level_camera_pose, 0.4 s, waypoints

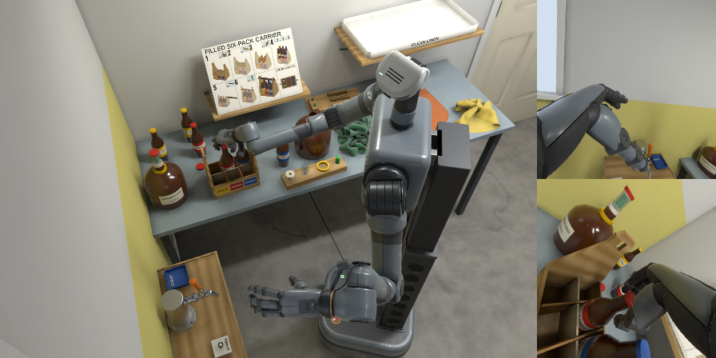R -267 1372 1309, -9 95 31, -94 -18 28, 42, tips 17 17 123, 26 76 125, 6 76 125, -13 40 66. L -46 1011 484, -57 55 61, 82 34 46, 96, tips 17 13 122, 29 -106 123, 6 -107 125, -18 -107 121. Base. Camera 1565, -4 77 63, 100 6 0
R433843577491595531406482528042t500500500i500500500m500500500r500500500 L488753371443555561582534546096t500500500i500500500m500500500r500500500 B500500500

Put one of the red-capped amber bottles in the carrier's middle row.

R432842577491595531406482528029t500505500i499491500m500492500
